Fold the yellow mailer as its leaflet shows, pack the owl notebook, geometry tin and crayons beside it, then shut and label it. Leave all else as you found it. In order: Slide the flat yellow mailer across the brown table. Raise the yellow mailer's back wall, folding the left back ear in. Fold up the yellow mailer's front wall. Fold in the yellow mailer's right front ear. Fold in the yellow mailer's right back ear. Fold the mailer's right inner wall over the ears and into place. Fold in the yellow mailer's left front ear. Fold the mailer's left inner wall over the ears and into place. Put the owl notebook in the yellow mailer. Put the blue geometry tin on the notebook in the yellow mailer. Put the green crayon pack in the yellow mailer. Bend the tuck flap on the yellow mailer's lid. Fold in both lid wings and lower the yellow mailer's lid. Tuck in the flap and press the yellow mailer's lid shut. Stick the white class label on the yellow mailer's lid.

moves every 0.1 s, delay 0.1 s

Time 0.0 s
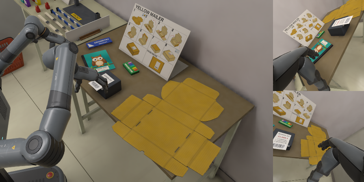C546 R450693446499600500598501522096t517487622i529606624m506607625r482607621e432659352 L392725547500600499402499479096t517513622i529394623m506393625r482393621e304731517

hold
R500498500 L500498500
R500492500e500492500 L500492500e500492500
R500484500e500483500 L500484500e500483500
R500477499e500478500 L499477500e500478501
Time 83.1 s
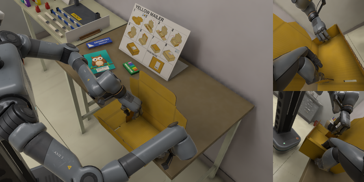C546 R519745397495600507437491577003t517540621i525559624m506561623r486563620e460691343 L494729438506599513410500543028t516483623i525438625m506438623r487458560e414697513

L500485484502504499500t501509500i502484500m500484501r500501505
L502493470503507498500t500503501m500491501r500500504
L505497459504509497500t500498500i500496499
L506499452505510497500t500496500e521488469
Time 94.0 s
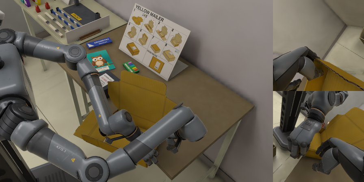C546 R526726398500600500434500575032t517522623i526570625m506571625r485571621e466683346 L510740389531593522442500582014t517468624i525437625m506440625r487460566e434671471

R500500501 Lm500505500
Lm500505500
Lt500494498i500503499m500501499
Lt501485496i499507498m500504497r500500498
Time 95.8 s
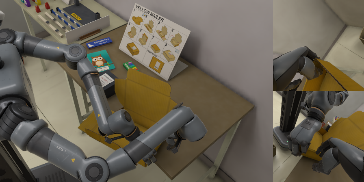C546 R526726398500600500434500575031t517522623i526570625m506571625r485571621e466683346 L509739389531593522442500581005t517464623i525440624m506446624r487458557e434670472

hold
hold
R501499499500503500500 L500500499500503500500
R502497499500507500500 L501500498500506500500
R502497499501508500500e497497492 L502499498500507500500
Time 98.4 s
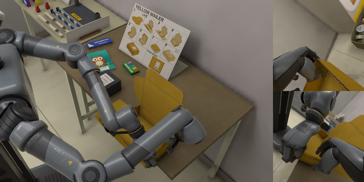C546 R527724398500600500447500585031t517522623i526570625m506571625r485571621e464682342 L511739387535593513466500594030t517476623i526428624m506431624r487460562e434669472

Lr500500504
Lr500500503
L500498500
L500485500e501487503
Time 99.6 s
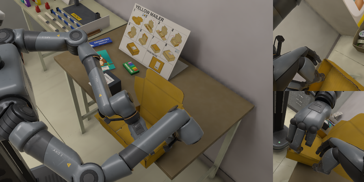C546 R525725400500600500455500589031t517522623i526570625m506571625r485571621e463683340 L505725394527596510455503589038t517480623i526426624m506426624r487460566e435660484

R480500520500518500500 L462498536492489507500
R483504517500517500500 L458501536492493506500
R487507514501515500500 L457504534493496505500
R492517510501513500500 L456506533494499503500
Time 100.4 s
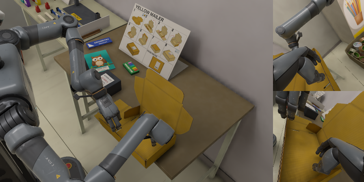C546 R515741411500600499504501600031t517522623i526570625m506571625r485571621e450690330 L466727425515598491442516580038t517480623i526426624m506426624r487460566e411669532

R499521502 L455507531495500502500
R500514500 L462507527495500502500
R500513499 L472505521496501502500
R500515499t500501500 L486504511
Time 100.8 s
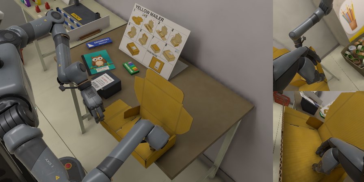C546 R515746412501600500507500600032t517522623i526570624m506571625r485571621e450693330 L449728437513598483442521579038t517480623i526426624m506426624r487460566e392671545

Rt500503500i500499500m500499500
Rt501507499i500498500m500498499
Rt501511498i500496499m500497499 L503501500
Rt501510498 L502503500
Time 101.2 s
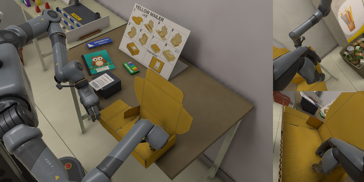C546 R515746412501600500506500600031t517521623i526570624m506569624r485571621e450693330 L447729437513598483442521579038t517480623i526426624m506426624r487460566e391671545

R500516498i500496500 L503516499
L505529498500499500500
R500516499t501508499i500497500 L505529498
Rm500501500 L505523500500499500500
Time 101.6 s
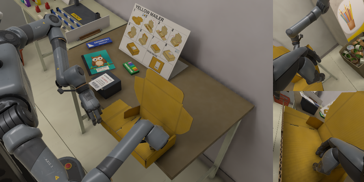C546 R515746412501600500506500600027t517524623i525568624m506568624r485571621e450693330 L448737437513598483441521578038t517480623i526426624m506426624r487460566e391676544

Rt500505500i500499500 L508513505500497500500
Rt500503500i500500501 L513505510500496500500
L518501514501494500500
Rt500502500 L523499516501492499500
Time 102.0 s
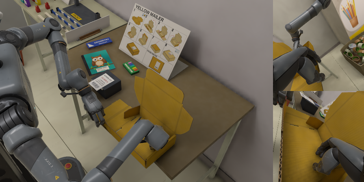C546 R515746412501600500507500600027t517524623i525567624m506569624r485571621e450693330 L451741439514598484438521576038t517480623i526426624m506426624r487460566e389681544

Rt500502500i500501500m500501500 L527499513501492499500
Rt500501500i500502500 L529499508501493499500e510499496
Rm500501501 L531499501501494499500
L531500494501495499500m500500501
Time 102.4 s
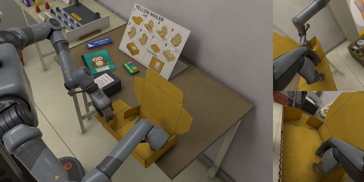C546 R515746412501600500507500600028t517524623i525567623m506570624r485571621e450693330 L463740444518598488430521568038t517480623i526426624m506426624r487460566e392681542

Rt500505500i500500501m500499500 L530500488502497499500
Ri500499501 L527500483
L523501478501500499500
L518502474502499498500
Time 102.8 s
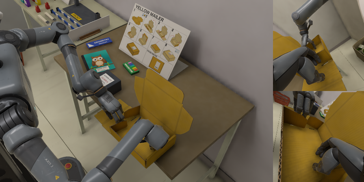C546 R515746413501600500507500600027t517524623i525567624m506569624r485571621e450693330 L474740437520598491428521567037t517481623i526426624m506427625r487460566e403684535

Rt500503500i500501500m500501500 L511502472
Rt500502500i500502500 L505502472501500499500m500500499
L502502477501500499500
Rt500501500 L500501487
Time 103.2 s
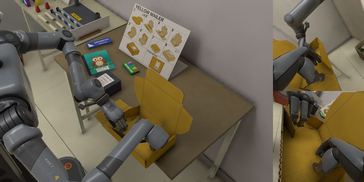C546 R515746412501600499507500600028t517524623i525568624m506570624r485571621e450693330 L476740425522597493428521566037t517481623i526426624m506427624r487460566e409689526

L502499507e498493506
L504495524499501501500
Rt500502500i500500501 L502489528
Rt500504500m500499500 L499485524499500502500
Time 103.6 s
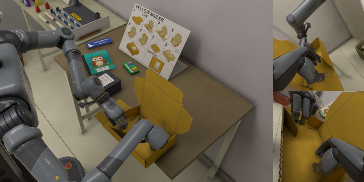C546 R515746412501600499506500600028t517524623i525568624m506570624r485571621e450693330 L476737433522597492428521567038t517481623i526426624m506427624r487460566e406684532

Ri500500501 L497483520498500502500
L497483520498499501500
Rt500503500 L501489524498496501500
Rt500502500i500501500m500501500 L507497529497494501500
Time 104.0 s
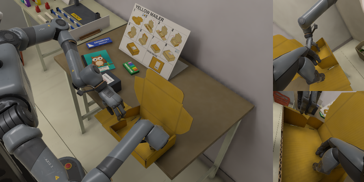C546 R515746412501600500506500600027t517524623i525568624m506569624r485571621e450693330 L474730441521597490427522565038t517481623i526426624m506427624r487460566e402678538

Rt500501500 L511501535496491501500
Ri500502500 L512502538496490500500
Rt500500501i500502501 L510507529497493500500
Rt500502500i500501501 L507510517498496501500
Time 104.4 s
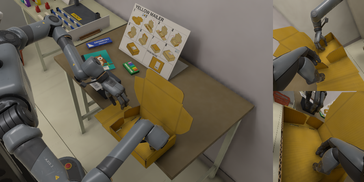C546 R515746412501600499506501600028t517524623i525568624m506570624r485571621e450693330 L478731456522597487419526553038t517481623i526426624m506427624r487460566e390678544

Rt500503500i500500501 L505508508
L504503502500499500500
Rt500502500i500501500
Ri500502500
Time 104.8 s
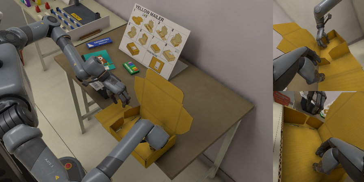C546 R515746412501600500506500600028t517524623i525567624m506570624r485571621e450693330 L478732459522597486418526551038t517481623i526426624m506427624r487460566e389679544

Rt500501500
hold
Rt500502500i500500501 L504502499
Rt500505500i500499501m500499500 L505503499
L505503500
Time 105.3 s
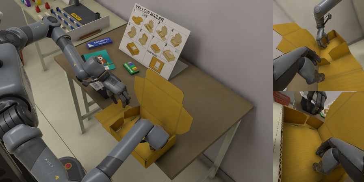C546 R515746412501600500506500600028t517524623i525567624m506570624r485571621e450693330 L479732458522597486418526551038t517481623i526426624m506427624r487460566e390679544

hold
Rt500503500i500501500 L504502500
Rt500502500m500501500
Rt500501500i500502500 L503502500
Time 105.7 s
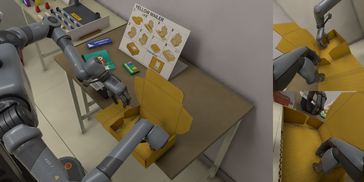C546 R515746412501600500507500600027t517525623i525568624m506569624r485571621e450693330 L479733458522597486418526551038t517481623i526426624m506427624r487460566e390679544

L503510500e501503499
L503522500e500510497
Ri500501501 L504524499500499500500
Rt500502500i500500501 L505518495500497500500
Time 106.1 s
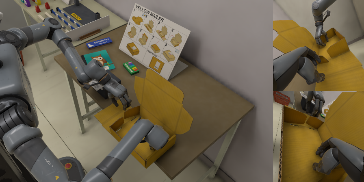C546 R515746412501600499506501600028t517524623i525568624m506570624r485571621e450693330 L480739458522597487418526551038t517481623i526426624m506427624r487460566e390683543

L507511487499494499500
L511506479499489498500
L514504475499485497500
Rt500502500i500502500 L515503474499483496500
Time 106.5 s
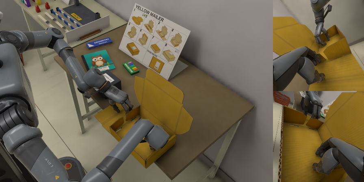C546 R515746413501600500506500600028t517524623i525567624m506570624r485571621e450693330 L482742451526596488413528540038t517481623i526426624m506427624r487460566e391692538

L515503477498482496500
Rt500501500 L515503483499482495500e510528469
Rt500502500i500501501 L515503487500482495500e510522470
Rt500504500i500499501m500499500 L516503489500481495500m500499501e511519468
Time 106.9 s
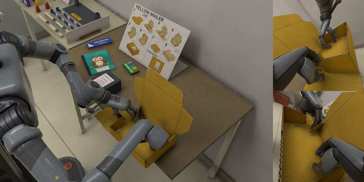C546 R515746412501600499507501600028t517524623i525568623m506570624r485571621e450693330 L488742443535594495408535515037t517481623i526426624m506427624r487460566e396707524

Rt501506500 L517502491500481496500
Rt500505500 L518502492500482496500
Rt500504500 L520502494500482495500
Rt500502500i500501500 L522502497501482495500
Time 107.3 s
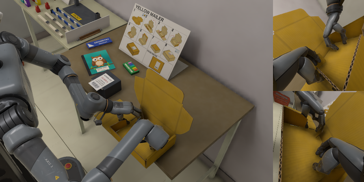C546 R515746412501600500507500600027t517524623i525568624m506569624r485571621e450693330 L496742439542591507411543485037t517481623i526426624m506427625r487460566e402715506

Rt500501500m500501500 L517502499501485496500m500498500
Ri500502500 L509501499501489498500
L492500499501493499500e500502494
L475499498
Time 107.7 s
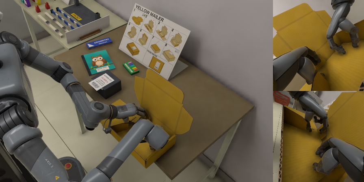C546 R515746412501600499506500600027t517525623i525568624m506570624r485571621e450693330 L499742439544589515417546470038t517481623i526426624m506426625r487460566e405716498

Ri500501501 L470497503500503501500
Rt500502500i500500501 L474495510500507503500
L476492517500512504500m500501500
L475489523499516505500e476489547
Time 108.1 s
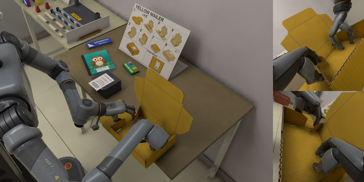C546 R515746412501600500506500600028t517524623i525568624m506570624r485571621e450693330 L485738443543589511413545478038t517481623i526426624m506425625r487460566e396718509

Rt500502500 L481488521499517507500
Rt500501500i500502500 L490488514500517509500
L498488509500516510500
L501488506500516511500
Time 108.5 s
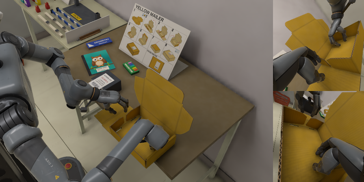C546 R515746412501600500507500600028t517524623i525567624m506570624r485571621e450693330 L478733449536593502407536498038t517481623i526426624m506426625r487460566e391712522

Rt500502500i500501501 L502489505500516510500
Rt500505500i500499501m500499500 L502490505500515510500
Rt500506500 L502494503500510507500e506480512
L503498500e503490505
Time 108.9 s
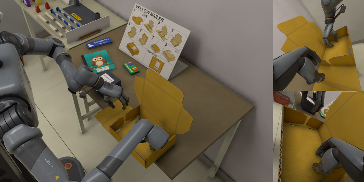C546 R515746412501600500506500600028t517524623i525567624m506570624r485571621e450693330 L477728451522597496405522520038t517481623i526426624m506426625r487460566e392703531

Rt500504500i500501500 Le501498501
Rt500502500 L503502500
Rt500501500i500501500m500501500
Le495513493
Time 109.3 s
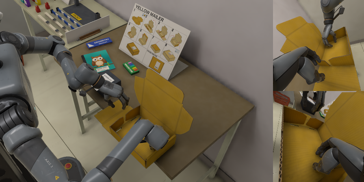C546 R515746412501600499507500600027t517525623i525568624m506569624r485571621e450693330 L477728451521598495405521521038t517481623i526426624m506426625r487460566e392700532

Rt500500501i500502501 Le489529482
L503502500e485536475
Ri500502501 Le484536470
Le484535467
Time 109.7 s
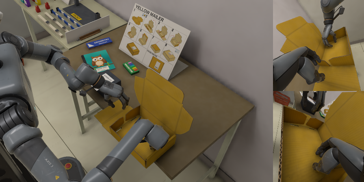C546 R515746412501600499507501600027t517525623i525568624m506570624r485571621e450693330 L477728451521598495405521521038t517481623i526426624m506426625r487460566e386714523

L502503500e484532463
R500517498t500499500 Le485529460
L503502500501500501500e486525457
Le489519462
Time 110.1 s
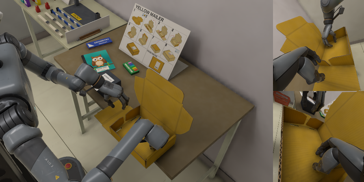C546 R515746412501600499506501600028t517524623i525567624m506570624r485571621e450693331 L477728451520598495405521521038t517481623i526426624m506426625r487460566e380727505

L503502499
hold
L503502500500500500500
hold
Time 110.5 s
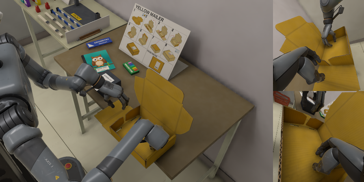C546 R515746413501600500506500600028t517524623i525567624m506570624r485571621e450693330 L477728451520598495405521521038t517481623i526426624m506426625r487460566e378729501

hold
Li500498501
Lt500507502i501491502m500495501r500501505
Lt500519501i502479501m500484501r500497526
Lt500527499i502476499m500477501r498471550
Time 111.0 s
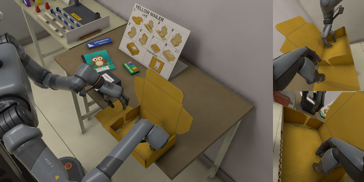C546 R515746413501600500506500600028t517524623i525567624m506570624r485571621e450693330 L477728451521598495405521521053t516488625i527416626m506420626r487462575e378729501

Lt500525497i502478497m500477500r496444548
Lm500481498r495444528
Lr497461506
Lr498481498
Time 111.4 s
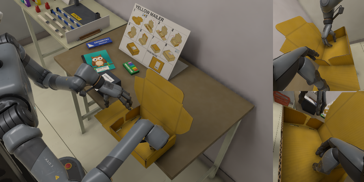C546 R515746413501600500506500600028t517524623i525567624m506570624r485571621e450693330 L477728451521598495405521521096t516512622i529394624m506396625r483407623e378729501

Lr499490498
L496504502500504499500t500495501i499505501m500506500r500504499
L483507506499510496500t500490501i499510501m500512500r501511500
L472510509497514494500t500489501i499513501m500513500r501511500
